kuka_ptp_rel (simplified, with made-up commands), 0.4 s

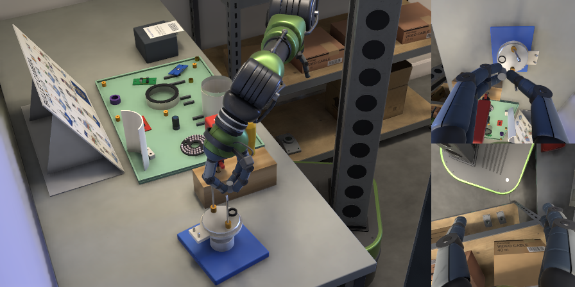R joints 20 -11 38 -22 -58 -30, 115 -245 656, 6 15 -99, 91 40 12, 126, tips 0 -75 146, 12 74 147, -12 74 147. L joints 80 20 81 28 -74 133, 224 754 1040, -2 -2 -100, 83 55 -3, 6, tips 0 13 146, 12 -10 147, -12 -10 147. Torso joints 839. Base. Camera 106 1667 1902, 12 -77 -63, -99 -12 -4

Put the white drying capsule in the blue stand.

L: PTP_REL {A1 0.02, A2 -0.06, A3 -3.59, A4 0.64, A5 3.20, A6 -1.86}
L: GRIP(0.0)
